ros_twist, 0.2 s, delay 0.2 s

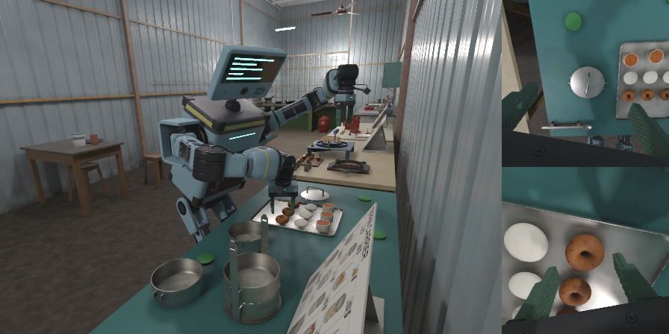R 417 -59 58, -9 11 -99, -76 -64 0, 66. L 498 306 372, 0 0 -100, 0 -100 0, 110. Base. Camera 986 -897 534, -63 72 -28, 76 65 -3

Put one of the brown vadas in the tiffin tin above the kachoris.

right_twist: {linear: {x: -0.002, y: 0.000, z: -0.056}, angular: {x: 0.00, y: 0.00, z: 0.00}}
right_gripper: {position: 0.066}
left_twist: {linear: {x: 0.000, y: 0.000, z: 0.000}, angular: {x: 0.00, y: 0.00, z: 0.00}}
left_gripper: {position: 0.110}
cmd_vel: {linear: {x: 0.000, y: 0.000}, angular: {z: 0.00}}
